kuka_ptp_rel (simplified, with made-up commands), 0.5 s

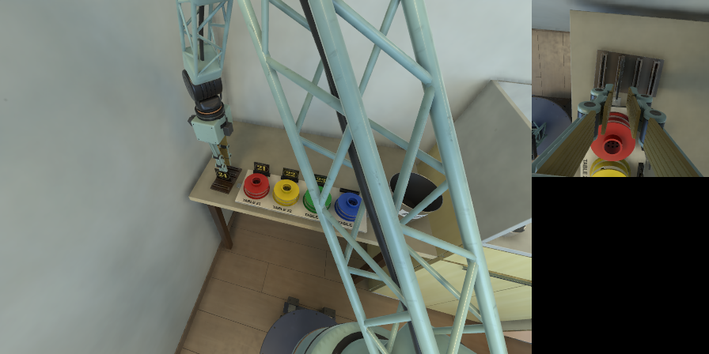R joints -46 40 105 -2 35 -39, 554 540 127, 0 -3 -100, 100 -6 0, 23. Torso joints 155. Base. Camera 52 231 758, 60 16 -79, 26 -97 0

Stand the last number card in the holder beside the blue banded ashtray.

PTP_REL {A1 -1.00, A2 0.38, A3 -0.98, A4 0.00, A5 0.26, A6 1.54}
